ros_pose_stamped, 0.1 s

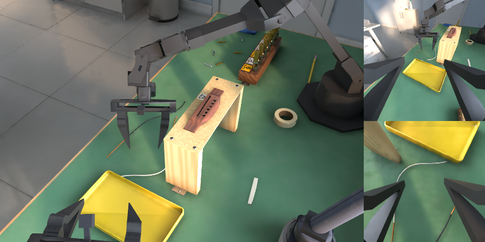R 409 -31 47, -29 49 -83, 84 55 3, 66. L 277 223 217, 48 -80 -36, -87 -49 -9, 66. Camera 34 399 672, 38 -61 -70, -85 -53 0
right_pose: {position: {x: 0.4093, y: -0.0310, z: 0.0468}, orientation: {x: -0.450, y: -0.843, z: -0.154, w: 0.252}}
right_gripper: {position: 0.0660}
left_pose: {position: {x: 0.2768, y: 0.2233, z: 0.2174}, orientation: {x: 0.700, y: -0.437, z: 0.504, w: 0.254}}
left_gripper: {position: 0.0660}

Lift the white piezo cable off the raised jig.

right_pose: {position: {x: 0.4008, y: -0.0351, z: 0.0318}, orientation: {x: -0.453, y: -0.842, z: -0.144, w: 0.256}}
left_pose: {position: {x: 0.2768, y: 0.2234, z: 0.2174}, orientation: {x: 0.700, y: -0.437, z: 0.504, w: 0.254}}
